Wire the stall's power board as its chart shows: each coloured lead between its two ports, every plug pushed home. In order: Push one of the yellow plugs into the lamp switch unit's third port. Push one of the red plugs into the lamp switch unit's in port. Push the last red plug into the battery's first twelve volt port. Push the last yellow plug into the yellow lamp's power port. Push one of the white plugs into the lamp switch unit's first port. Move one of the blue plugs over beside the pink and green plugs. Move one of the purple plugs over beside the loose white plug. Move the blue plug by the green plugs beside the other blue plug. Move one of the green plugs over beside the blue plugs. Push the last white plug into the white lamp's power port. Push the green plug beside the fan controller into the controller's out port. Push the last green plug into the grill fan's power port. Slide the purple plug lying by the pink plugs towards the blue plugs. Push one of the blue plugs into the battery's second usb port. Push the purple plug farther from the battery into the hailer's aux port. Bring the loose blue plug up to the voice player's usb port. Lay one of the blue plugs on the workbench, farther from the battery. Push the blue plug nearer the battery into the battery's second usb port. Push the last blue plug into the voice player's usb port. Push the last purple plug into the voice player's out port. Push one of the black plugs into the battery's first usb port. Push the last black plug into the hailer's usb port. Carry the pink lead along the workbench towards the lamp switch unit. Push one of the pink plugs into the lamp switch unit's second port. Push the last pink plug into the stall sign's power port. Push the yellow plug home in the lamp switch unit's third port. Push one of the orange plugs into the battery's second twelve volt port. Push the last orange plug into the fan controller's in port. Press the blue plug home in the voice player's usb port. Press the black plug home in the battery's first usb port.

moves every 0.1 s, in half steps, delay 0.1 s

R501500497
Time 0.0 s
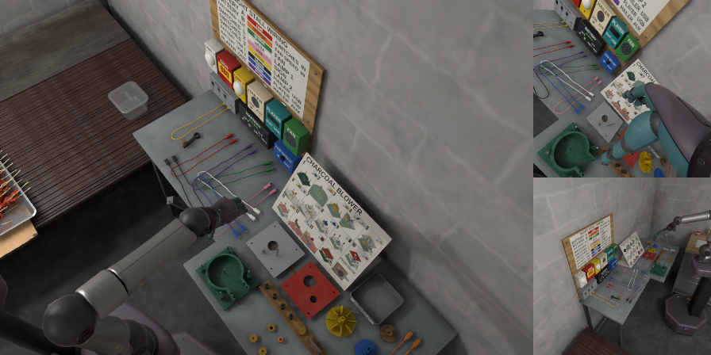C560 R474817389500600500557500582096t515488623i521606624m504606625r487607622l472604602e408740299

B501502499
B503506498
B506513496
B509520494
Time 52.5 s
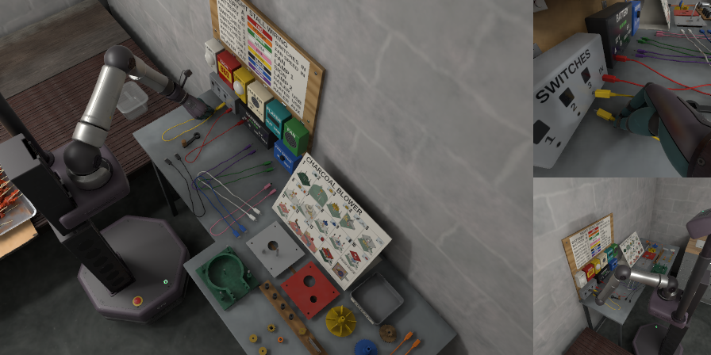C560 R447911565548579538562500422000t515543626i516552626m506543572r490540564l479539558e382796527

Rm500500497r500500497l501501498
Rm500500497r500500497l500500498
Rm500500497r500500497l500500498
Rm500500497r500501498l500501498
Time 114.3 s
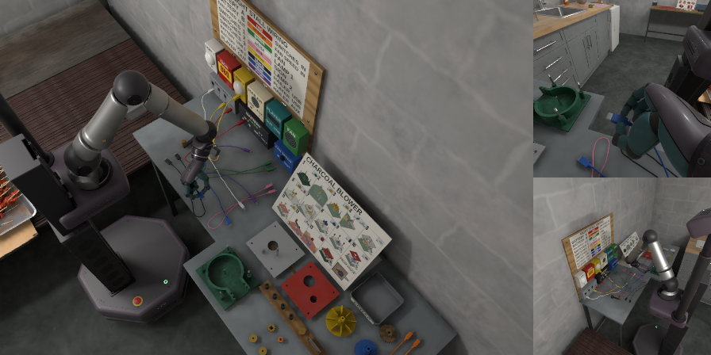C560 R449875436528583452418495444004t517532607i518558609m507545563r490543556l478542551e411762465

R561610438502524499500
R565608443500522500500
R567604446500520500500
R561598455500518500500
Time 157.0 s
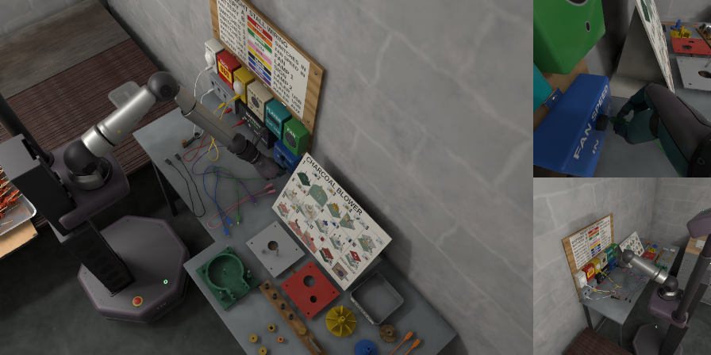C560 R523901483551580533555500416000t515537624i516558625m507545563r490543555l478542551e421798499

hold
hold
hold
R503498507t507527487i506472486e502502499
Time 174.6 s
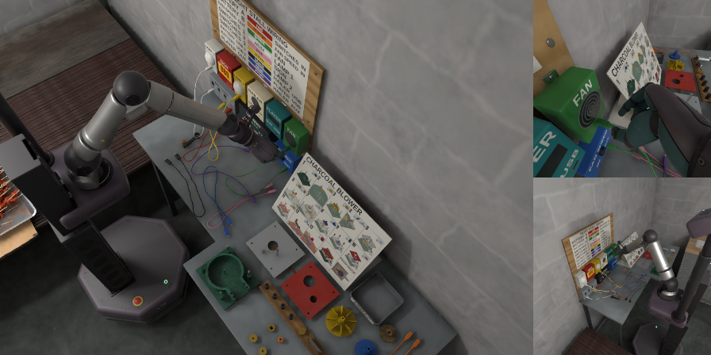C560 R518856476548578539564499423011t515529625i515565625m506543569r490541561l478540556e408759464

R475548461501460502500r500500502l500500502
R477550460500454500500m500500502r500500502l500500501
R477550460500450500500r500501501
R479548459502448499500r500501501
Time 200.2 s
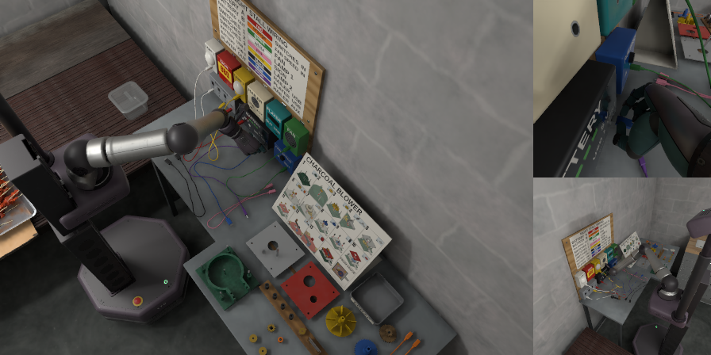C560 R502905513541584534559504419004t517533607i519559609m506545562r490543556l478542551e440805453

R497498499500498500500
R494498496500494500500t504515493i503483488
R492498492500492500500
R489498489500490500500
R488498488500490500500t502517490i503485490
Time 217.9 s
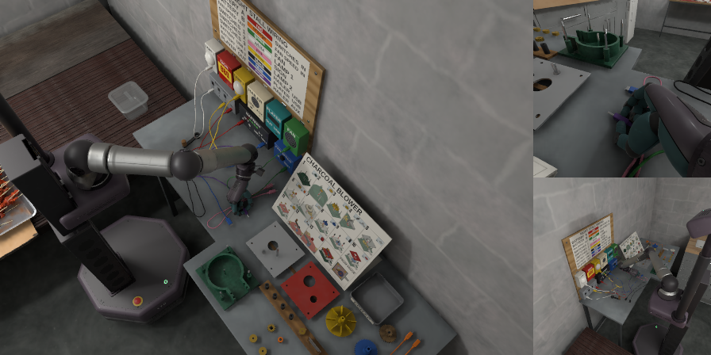C560 R487915442533584456425495434001t518534606i518557608m506544575r490540566l478539560e442819438

Rt501509495i502490494m500500497r500500497l501500497
Rt501512494i502488493m500500497
Rt501512494m500500497r500500497l501500497
Rm500500497r500500497
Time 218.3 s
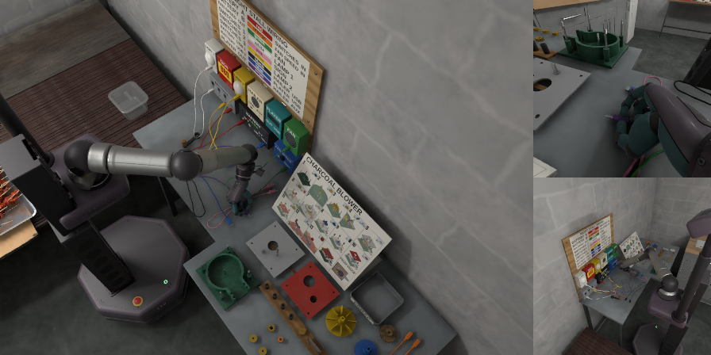C560 R487915442533584456425495434000t517535605i523555607m507544571r490540564l479539557e442819437

Rt502512494i496490494m500500497l500500498
Rm500500497r500500497l500500498
hold
R498498501t503512494m500500497r500500497l500501498
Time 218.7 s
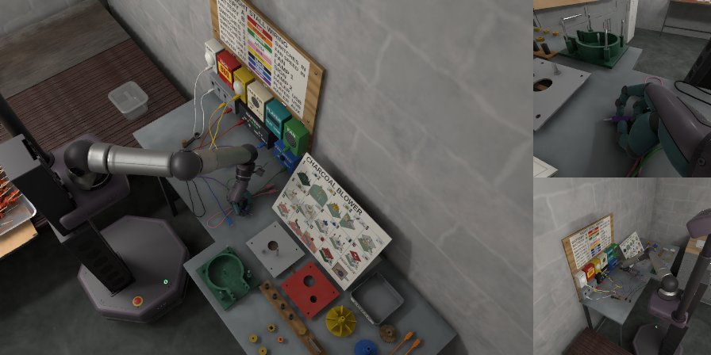C560 R487915441533584456425495434000t516536606i527554608m507544567r490540561l479539555e442819437

R495478498
R491452499499498498500m500500497r500501497l500501498
R486416504495488493500e487430484
R483392511489476489500e481412486
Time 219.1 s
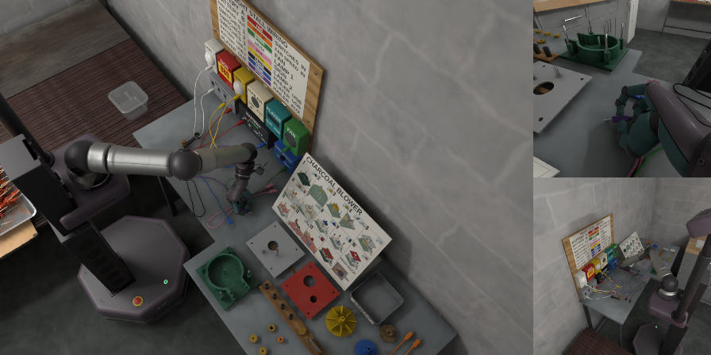C560 R487911441534583456426495433000t516536606i527554608m507544564r490541558l479541552e441817437

R481384527486464486500t503512493i494490494m500501499r499501498l500501499
R482386544485458485500
R485398567486456482500
R488408585488456481500i496489493r500501499
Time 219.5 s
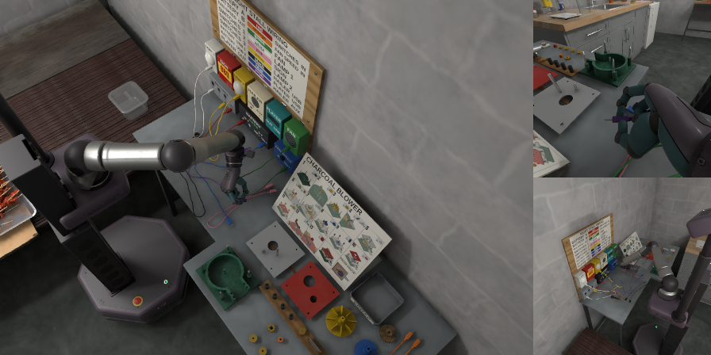C560 R485894446548578458439495421000t515537606i525554608m507545563r490542556l478542551e438802435

R491420599488456481500
R493426603488458481500i498487492
R493432603490460480500
R494436596492462482500
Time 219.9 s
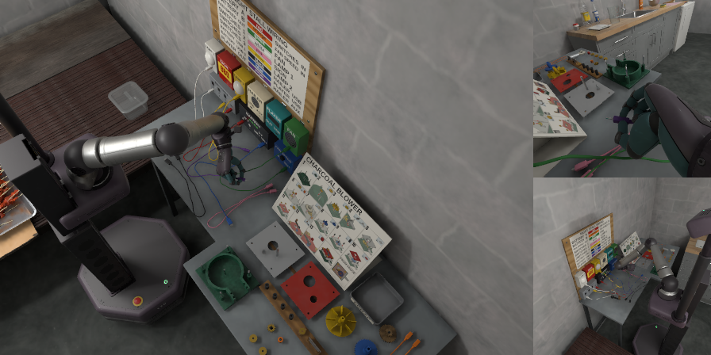C560 R485881461564569467459495409000t516536606i519556609m507545563r490543556l478542551e435792443

R493442587495464483500
R494446580496468484500e487474536
R495450576498470484500
R497452571498472484500
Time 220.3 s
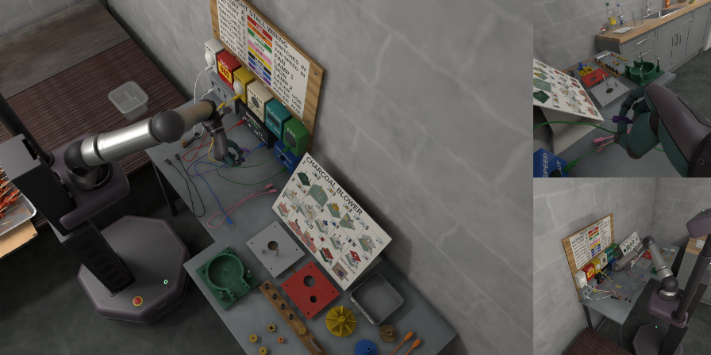C560 R484871476575562478476495403000t516536606i520555609m507545563r490543556l478542551e432786451

R496454569498472486500
R498454568498472486500
R496454569498470486500
R496454569498470486500
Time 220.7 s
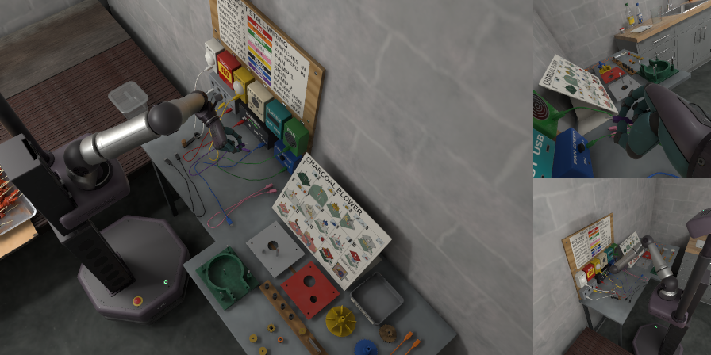C560 R484864487582556490491495401000t516536606i520555609m507545563r490543556l478542551e430782455

R496454569498470486500
R498454568498472486500
R497456566498472486500
R498458564499472487500
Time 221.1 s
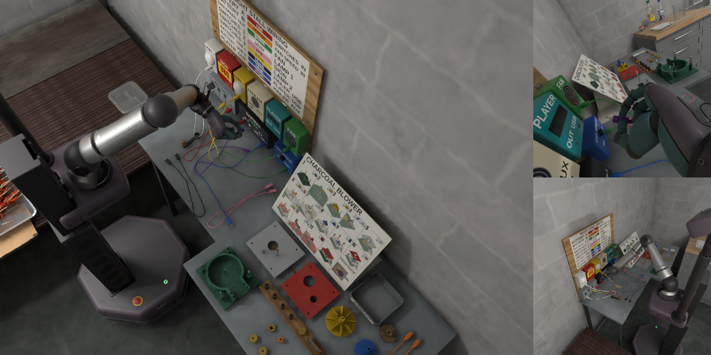C560 R484857499587549503506494400000t516536606i520555609m507545563r490543556l478542551e427778460

R502472551498470496500e490486502
R505488537496470506500
R509504522494470516500
R510512513491468521500
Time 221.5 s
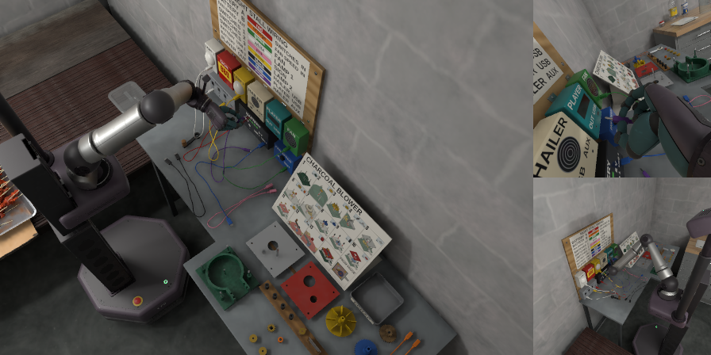C560 R485853508586548516522493403000t516536606i520555609m507545563r490543556l478542551e425776461

R511518511490468524500
R510520509489468526500
R511520511489468526500
R513520510490468528500
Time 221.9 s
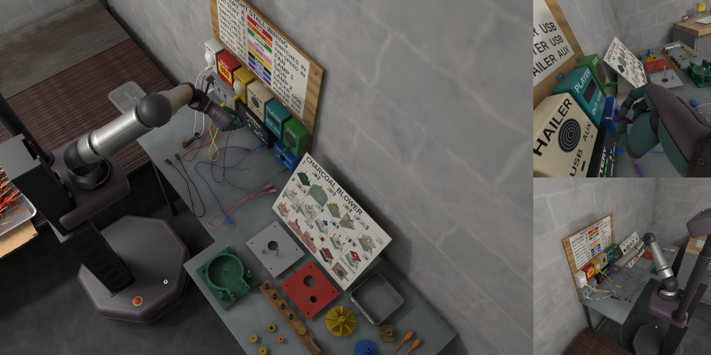C560 R486856510576560527539491408000t516536606i520555609m507545563r490543556l478542551e424773456

R513518510492468527500
R513520510491468525500
R513520510491468525500
R512520512491468525500
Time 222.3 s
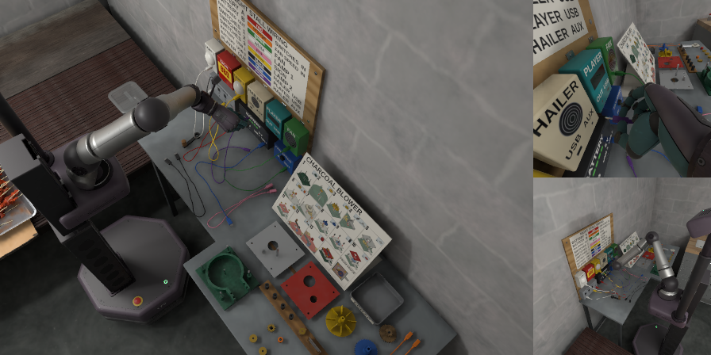C560 R488860512561571535555494417000t516536606i520555609m507545563r490543556l478542551e423772451

R514520512491468525500e503506466
R514518512491470525500e506510472
R520518516492478518500e513518484
R523516519496486512500
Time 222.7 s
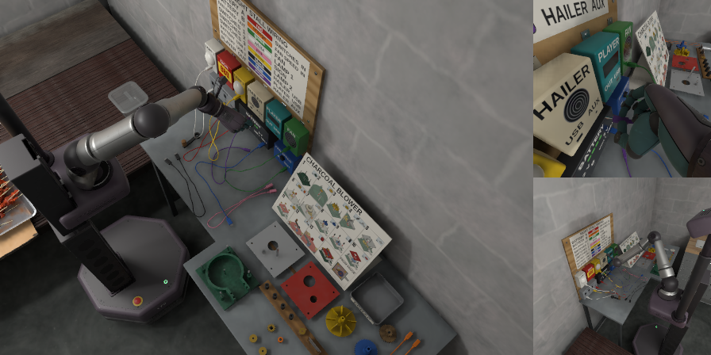C560 R490864515544580540569498427000t516536606i520555609m507545563r490543556l478542551e423772446

R520512518
hold
hold
hold
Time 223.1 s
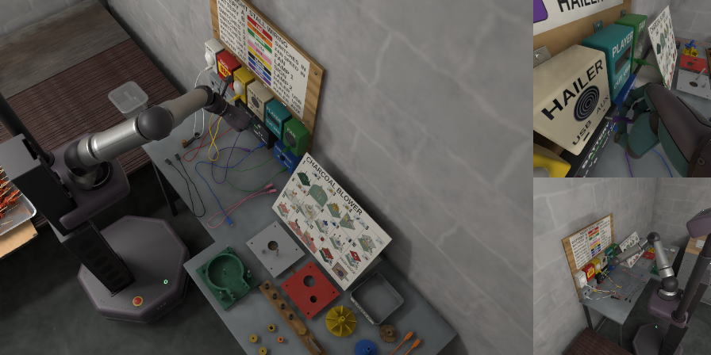C560 R493866517539582541572500430000t516536606i520555609m507545563r490543556l478542551e425775446

hold
R501498497498506501500t504516491i502485489
R504500498498514501500i502484489
R507500497497520503500
R508500499497524503500
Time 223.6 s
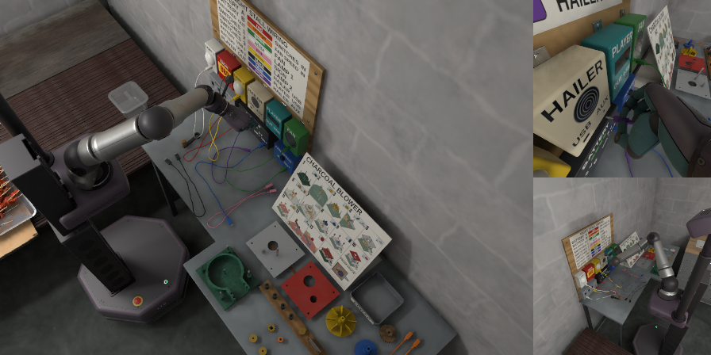C560 R493866517540583539570500429000t516535606i518556609m507545563r490543556l478542551e426775447

R508498499497524503500
R508498499497522503500
R506498500498516501500
hold
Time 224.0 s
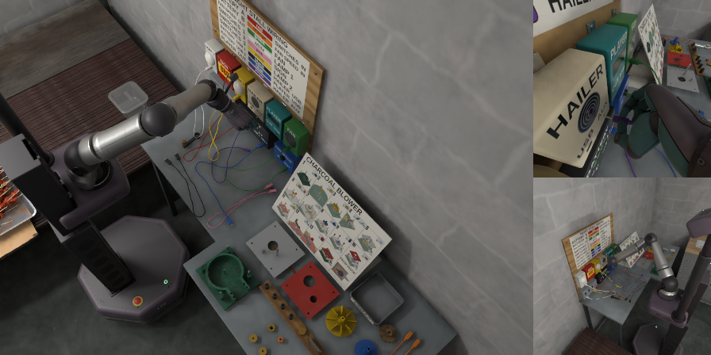C560 R495866517543584533561500421000t516535606i518556609m507545563r490543556l478542551e427777451

R503498501
R503498503
R505498507500502500500
R503498507
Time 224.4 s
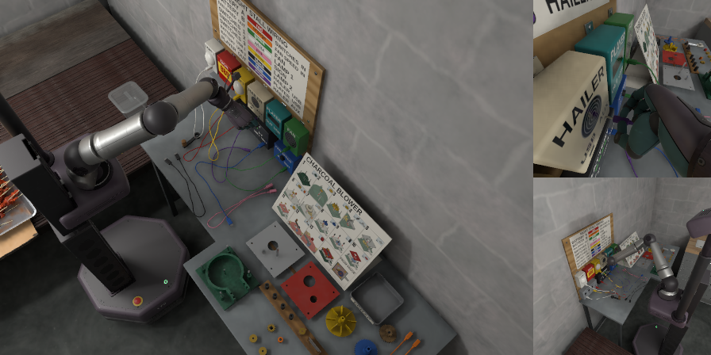C560 R496866517544584531557500418000t516535606i518556609m507545563r490543556l478542551e428778453

R505498511500502500500
R504500509500502500500
R504498509
R504498509
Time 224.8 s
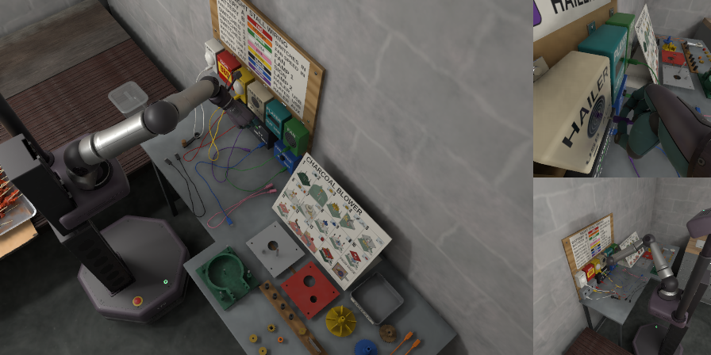C560 R496866518544584530556500417000t516535606i518556609m507545563r490543556l478542551e428779454

R504498509
R504498509
R506498508500500500500
R506498508
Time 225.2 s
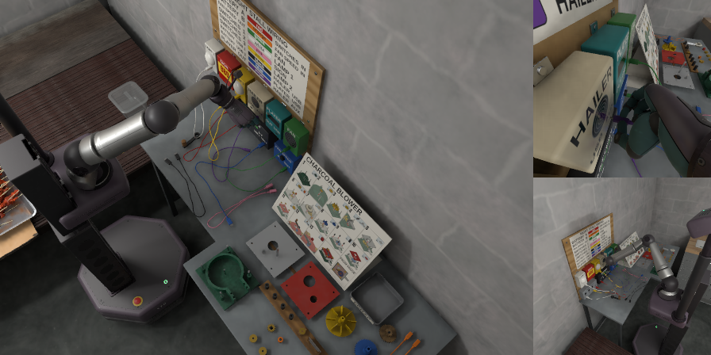C560 R497866519545584530556500417000t516535606i518556609m507545563r490543556l478542551e428779455

R506498508
hold
hold
hold
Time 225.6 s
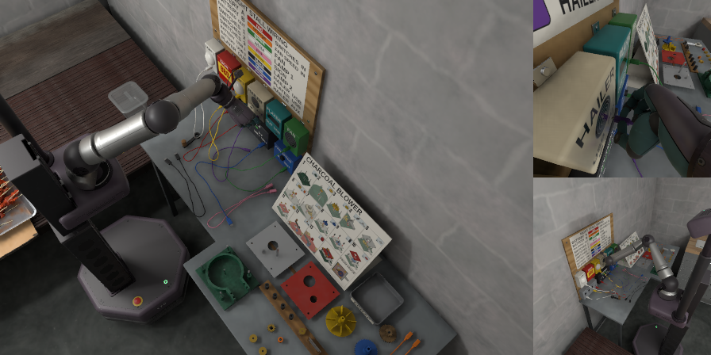C560 R497866519544585529556500417000t516536606i518556609m507545563r490543556l478542551e429780455

R503498507t503516491
R505498511500500500500t504521487i505479485
R505498513500502500500t504522486i505478483
R506498515
R506498515502502499500
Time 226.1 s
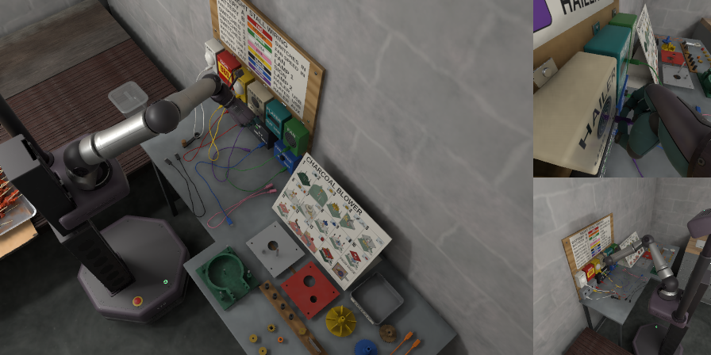C560 R498866520545585529555500416000t515536606i519556610m507545563r490543556l478542551e429780456

R506498515502502499500
R507498517
hold
hold
